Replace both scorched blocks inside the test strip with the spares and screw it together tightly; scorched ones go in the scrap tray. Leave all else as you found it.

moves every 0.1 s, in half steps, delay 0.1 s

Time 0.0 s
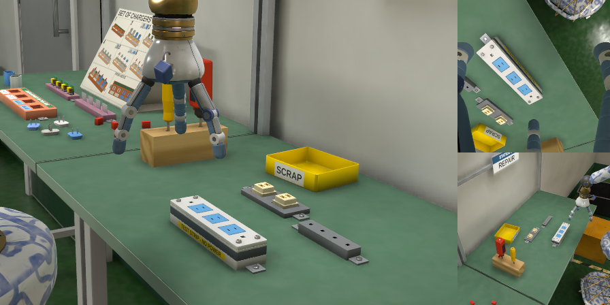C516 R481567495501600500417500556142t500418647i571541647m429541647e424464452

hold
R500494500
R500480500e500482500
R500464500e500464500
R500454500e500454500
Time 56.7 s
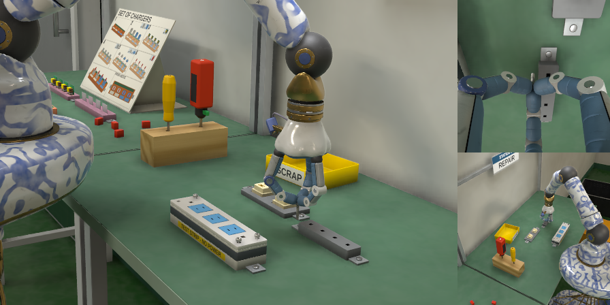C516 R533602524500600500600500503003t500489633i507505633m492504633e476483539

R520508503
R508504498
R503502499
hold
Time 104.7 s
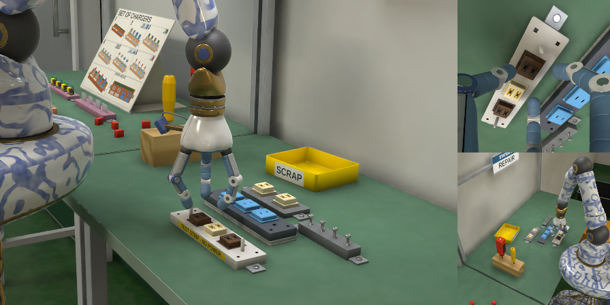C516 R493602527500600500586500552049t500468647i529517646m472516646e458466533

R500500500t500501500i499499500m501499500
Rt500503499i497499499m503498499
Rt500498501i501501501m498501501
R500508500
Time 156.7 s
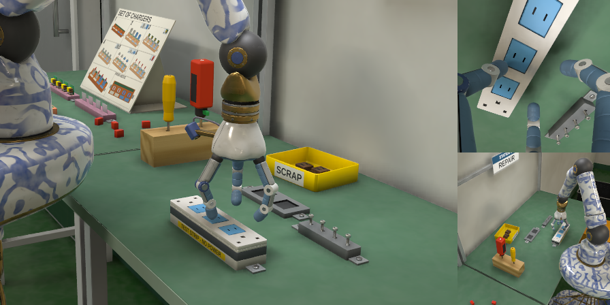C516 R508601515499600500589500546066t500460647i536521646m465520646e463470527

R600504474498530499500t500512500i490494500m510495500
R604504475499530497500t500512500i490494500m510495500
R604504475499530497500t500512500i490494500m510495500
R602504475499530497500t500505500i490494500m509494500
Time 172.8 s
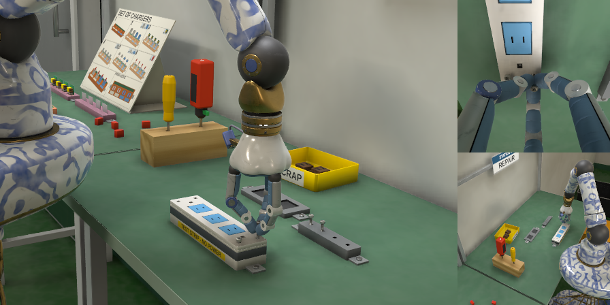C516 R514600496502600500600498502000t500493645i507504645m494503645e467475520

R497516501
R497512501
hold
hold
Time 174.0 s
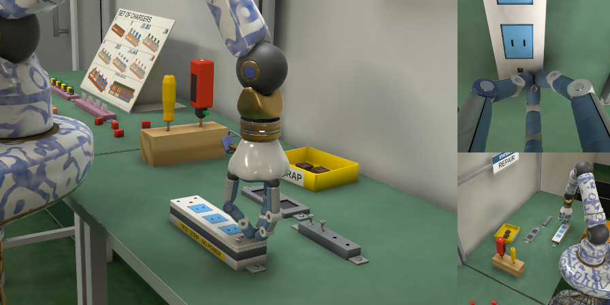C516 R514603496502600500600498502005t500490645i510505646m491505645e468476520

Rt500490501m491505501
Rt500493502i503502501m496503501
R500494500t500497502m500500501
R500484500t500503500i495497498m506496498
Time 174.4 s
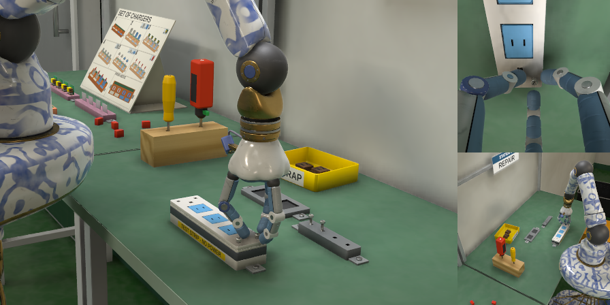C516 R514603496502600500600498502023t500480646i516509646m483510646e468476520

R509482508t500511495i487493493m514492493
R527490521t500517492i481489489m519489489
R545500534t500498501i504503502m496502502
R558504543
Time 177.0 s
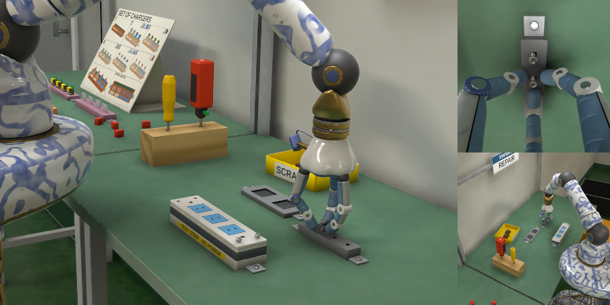C516 R543607518500600500600500503020t500482646i515509646m485509647e482493533

Rt500504500i496498500m505497500
Rt500504500i496498500m505497500
Rt500504500i496498500m505497500
Rt500504500i496497500m505497500
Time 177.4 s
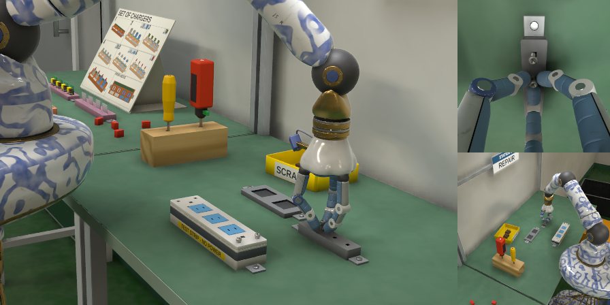C516 R543607518500600500600500503009t500487646i511506647m490506647e482493533

Rt500505500i495497500m505497500
Rt500502499i497498498m503498498
Rt500506497i492495495m509495495
Rt500509495i487493492m513493491
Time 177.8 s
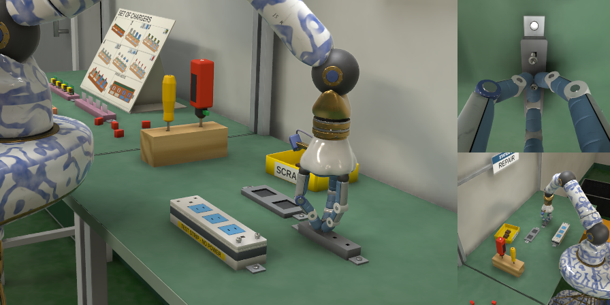C516 R543607518500600500600500503002t500490647i508505647m494504647e482493533

R500494500t500510494i487492491m513493491
R501484498t500510495i488492492m512493492
R500474500
R496468502
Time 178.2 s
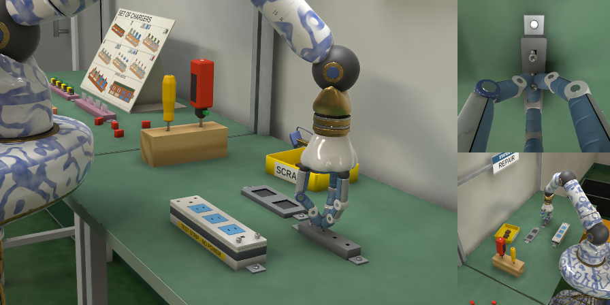C516 R543605518500600500600500503000t500492646i507504646m495502646e481492533

R477472511m511494493
R453482523
R429490532
R413492538
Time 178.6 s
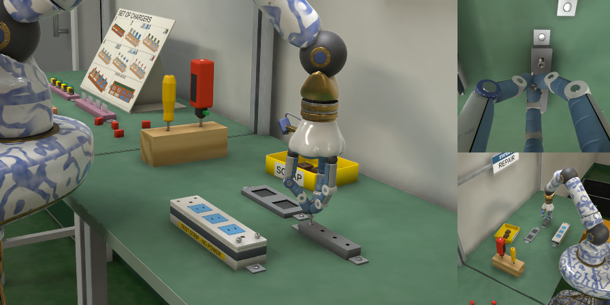C516 R536600521501600500600499503000t500492646i507504646m495502646e477485535

R405492545
R401492547
R402492546
R402492546
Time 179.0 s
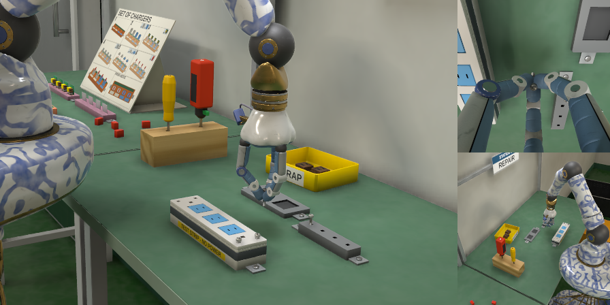C516 R516599530501600500600499503000t500492646i507504646m495502646e467474540

R407492542
R418494539
R434496532
R450496524
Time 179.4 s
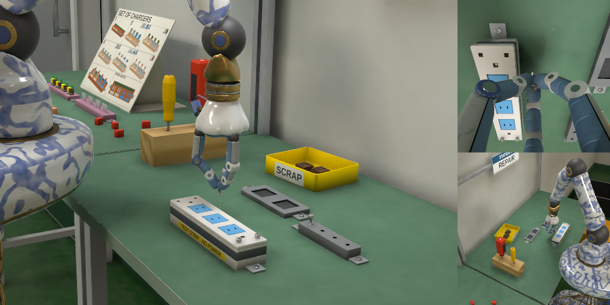C516 R498598539501600500600499503000t500492646i507504646m495502646e457466544

R468496513
hold
R497500501
R500500500501500503500
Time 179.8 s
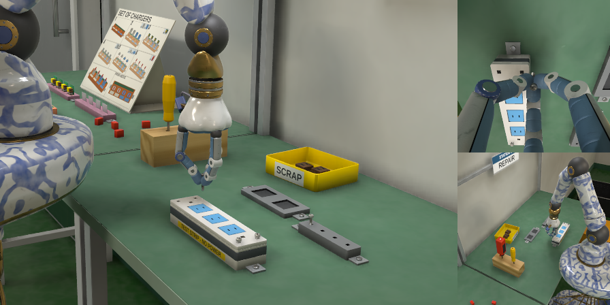C516 R492597542501600500600499503000t500492646i507504646m495502646e453463545

Rt500510494i489491492
hold
hold
R490500494
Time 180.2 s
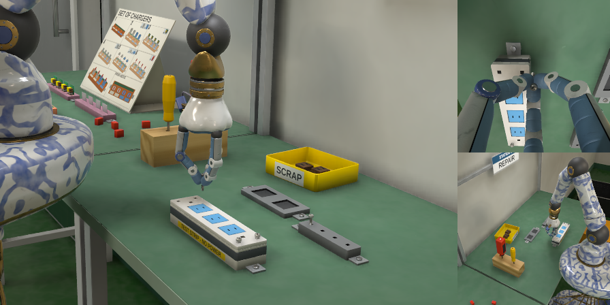C516 R492597542500600500600500503000t500492646i507504646m495503646e453463545

R480502488
R483506485
R491508488
R499506495
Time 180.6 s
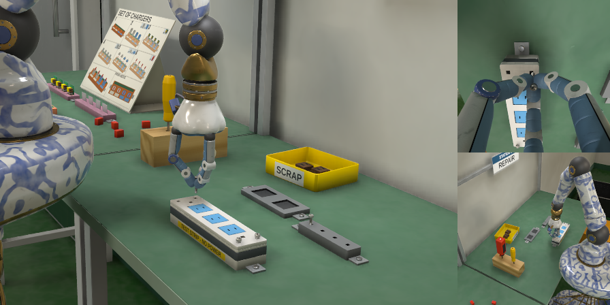C516 R489598539500600500600500503000t500492645i507504646m495503646e452463544

hold
R500500500
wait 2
R500502500
R500504500
R500504500
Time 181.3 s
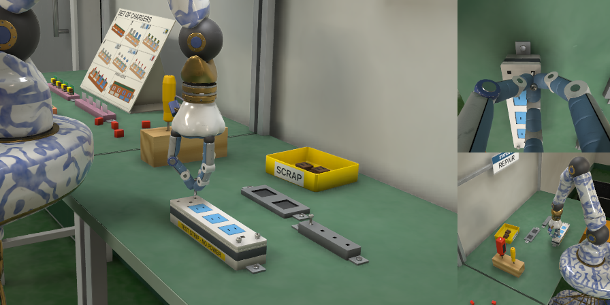C516 R489599539499600500600501503000t500492645i507504646m495503646e453463543

R501502498
R501502498
R501502498
R500504500m510494494
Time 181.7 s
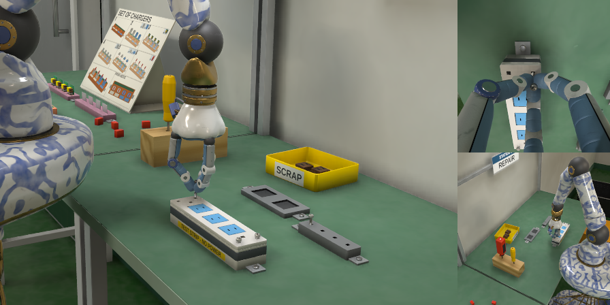C516 R489600539499600500600501503000t500492645i507504646m495503646e454464543

R499506502
hold
hold
hold
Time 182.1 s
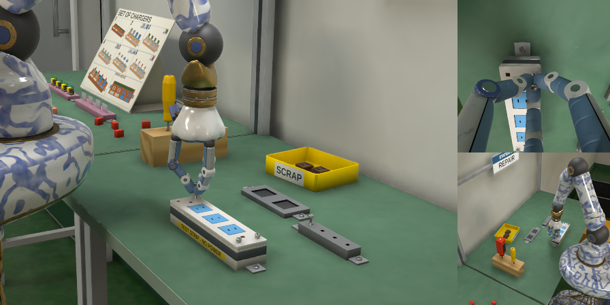C516 R489601539499600500600501503000t500492645i507504646m495503646e455464543

R500508500
R499516502
R499512502
hold
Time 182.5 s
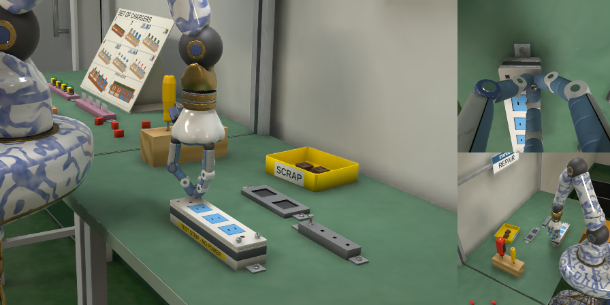C516 R489602539499600500600501503000t500492645i507504646m495503646e456465543

hold
R500500500
Rt500508496i492493495m508496495
Rt500503499i497498499m503498499
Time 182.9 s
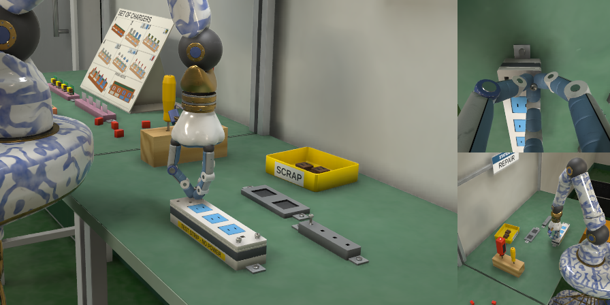C516 R489603539500600500600500503000t500492645i507504646m495503646e457465543

Rt500499500i501500500m499500500
Rt500499500i501501500m499501500
Rt500498499i502501499m498501499
Rt500498500m498501500
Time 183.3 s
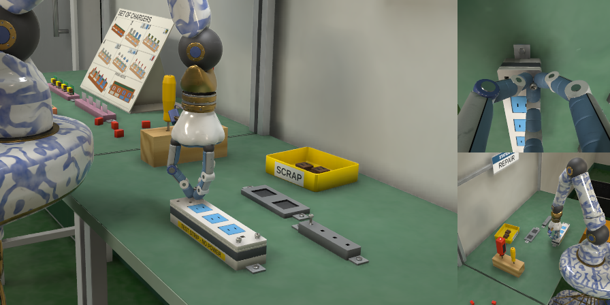C516 R489603539500600500600500503002t500490646i508505646m494503646e457465543

Rt500494500i505503500m493504500
Rt500493501i506504501m492505501
Rt500495501m491505501
hold
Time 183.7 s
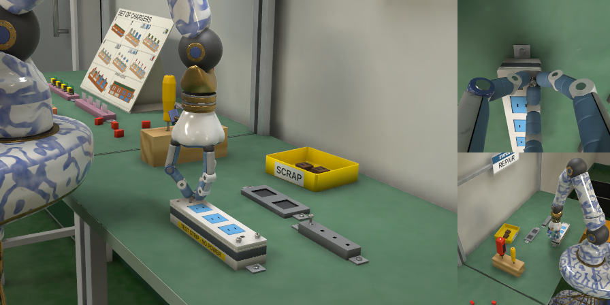C516 R489603539500600500600500503012t500485646i512507646m489506646e457465543

R500498500t500499500i503501500m496503500
R500486500i501500500m497502501
R505474499i501500500m499501500
R523474493m501500500
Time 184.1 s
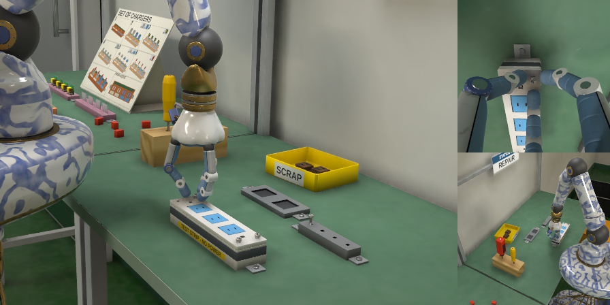C516 R489602539499600500600501503021t500482647i515509646m483510646e456465543

R546482486
R574490479m501499500
R594496473
R605500470
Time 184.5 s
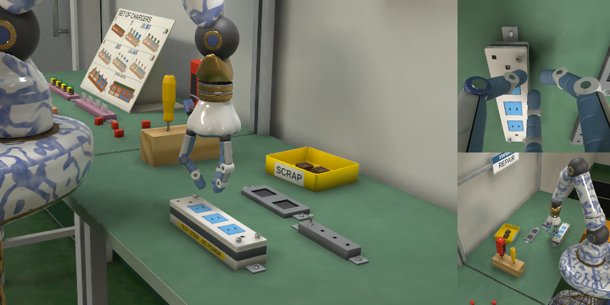C516 R498597536499600500600501503020t500482646i516509646m484509646e456465543

R610500469499502497500
R611500467
R609502468
R599506472
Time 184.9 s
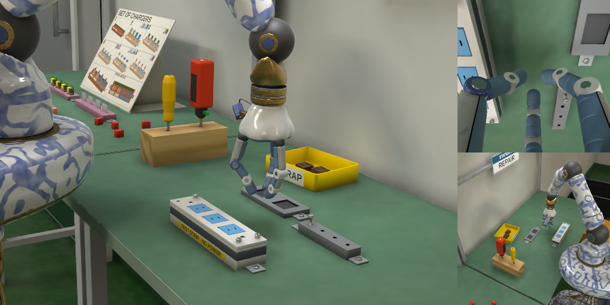C516 R520597530499600500600501502020t500482646i516509646m484509647e467474540

R582512477
R552524485
R526534492
R508524498
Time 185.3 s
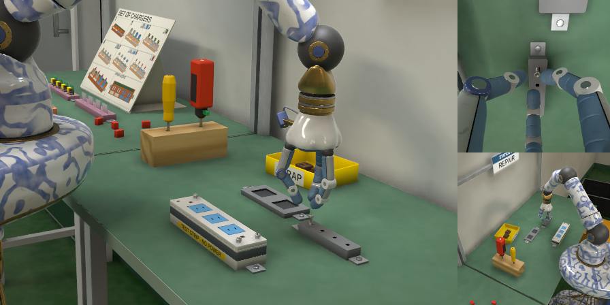C516 R538600525499600500600501502020t500482646i516509646m484509647e477485538

hold
hold
hold
R499508502
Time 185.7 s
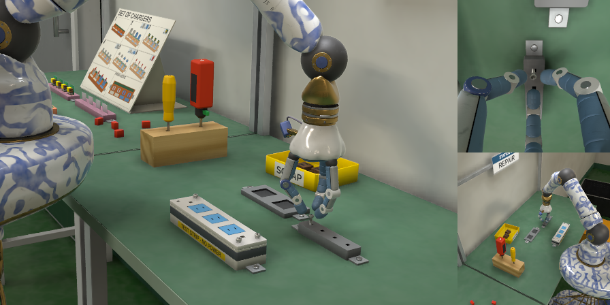C516 R539603524500600500600500502020t500482646i516509646m484509647e478487537

R499516502
R500520500
R501516498
R500510500
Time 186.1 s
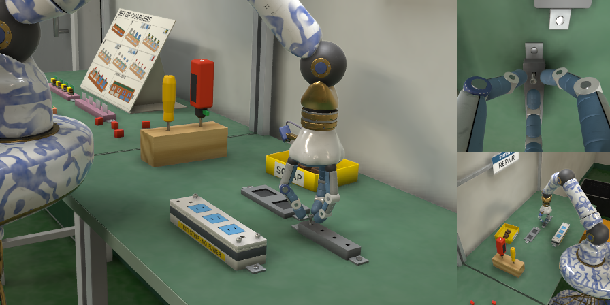C516 R539606524500600500600500502020t500482646i516509646m484509647e479489537

hold
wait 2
Rt500502500i498499500m502499500
Rt500505500i496498500m504498500
Rm504498500
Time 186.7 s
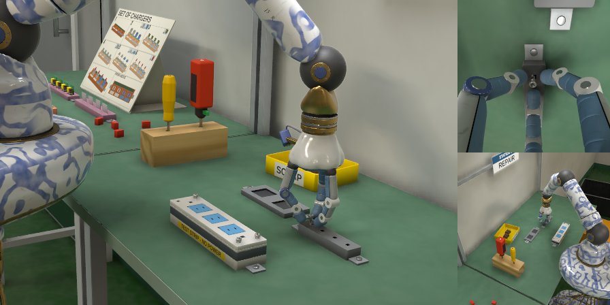C516 R539607524500600500600500502020t500482646i515509646m484509647e480489537

Rt500505500i496498500m504498500
Rt500505500i496498500m504498500
Rt500505500i496498500m504498500
Rt500505500i496497500m505497500
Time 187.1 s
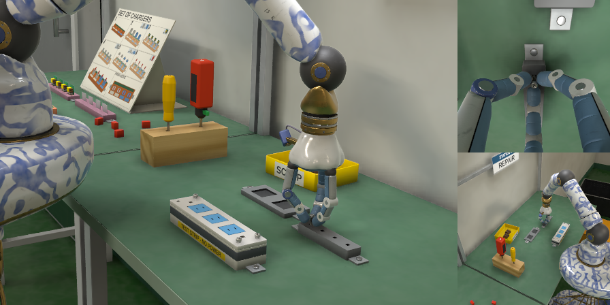C516 R539607524500600500600500502009t500489647i511506647m489506647e480489537

Rt500501499i499499499m501499499
Rt500504497i494496496m506496496
Rt500507495i489494493m511494493
R500498500t500508496
